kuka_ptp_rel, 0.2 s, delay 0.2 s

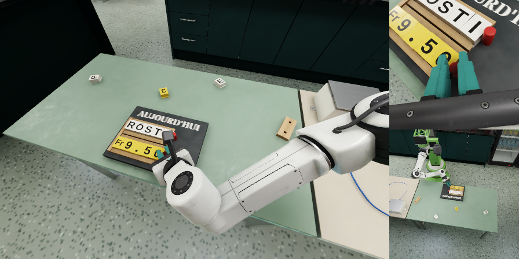R joints 17 83 -130 133 1 -70 -77, 682 337 64, 56 53 -64, 69 -72 1, 16. Torso joints 377. Base. Head 10 56. Camera 511 207 486, 54 10 -83, 18 -98 0

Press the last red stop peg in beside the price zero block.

PTP_REL {A1 0.05, A2 0.63, A3 0.54, A4 0.72, A5 0.72, A6 -0.27, A7 -0.10}
GRIP(9.3)
